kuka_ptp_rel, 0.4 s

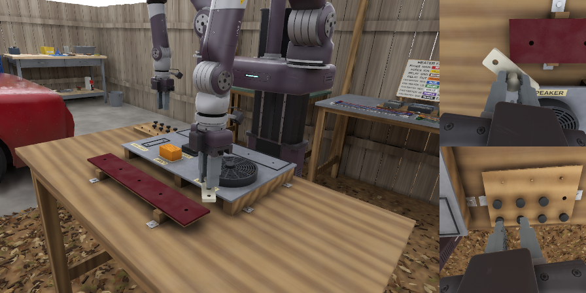R joints 80 30 38 118 0 -6 -86, 105 -428 133, 0 0 -100, 12 -99 0, 23. L joints -3 38 38 90 -2 13 -6, 424 174 119, 1 1 -100, -19 -98 -1, 20. Torso joints 893. Base. Camera 838 573 413, -70 -63 -35, -68 73 5

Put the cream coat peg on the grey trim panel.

L: PTP_REL {A1 -14.61, A2 -3.71, A3 0.92, A4 3.80, A5 1.36, A6 -0.81, A7 3.89}
L: GRIP(0.4)
